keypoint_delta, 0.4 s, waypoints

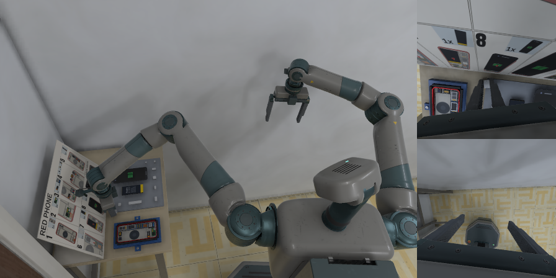R 371 936 933, 0 100 0, 100 0 -2, 128. L -366 1208 605, 0 100 0, -43 0 90, 18. Base. Camera 1225, 3 76 65, 100 -4 0

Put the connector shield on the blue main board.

R500500500 L502501499484501486515501513 B500500500
